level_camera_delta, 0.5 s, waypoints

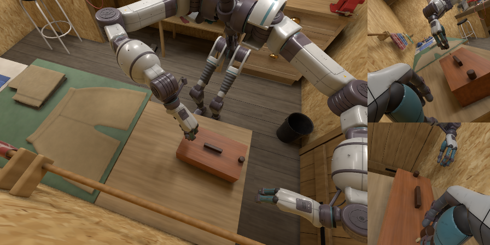R 29 722 352, 0 100 0, 64 0 -77, 17, tips 21 38 153, 33 75 154, 8 76 154. L 334 711 61, -24 97 9, 92 26 -29, 35, tips 21 -30 154, 30 -85 155, 6 -86 155. Camera 1690, 2 88 48, 100 -2 0

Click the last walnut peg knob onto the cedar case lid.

R501516500500500500485t500507498i500497499m500496499 L500500500500500500499t500500500i500500500m500500500
